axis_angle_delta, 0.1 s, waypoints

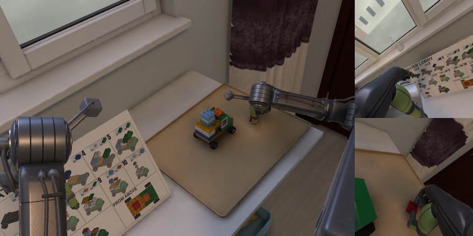R 401 -456 11, -1 0 -100, 29 -96 -1, 8, tips 17 31 106, 18 62 107, 6 44 67, -10 40 59, -21 40 54. L 533 248 365, 0 0 -100, -100 0 0, 96, tips 15 12 123, 21 -106 124, 4 -106 125, -13 -107 122, -28 -104 102. Base. Camera 116 385 835, 45 -59 -67, -84 -53 -9

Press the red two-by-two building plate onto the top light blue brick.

right position: 0.3 0.3 2.6; rotation: -0.15 -0.61 -0.78 0.4; gripper: 0.0; thumb: 0.1 0.3 -0.1; index: 0.1 -0.3 -0.1; middle: 0.0 0.0 -0.3; ring: 0.0 0.1 -0.2; little: 0.0 0.0 -0.1
left position: 0.0 0.1 0.0; rotation: -0.34 -0.94 0.02 0.1
base: 0.0 0.0 0.0
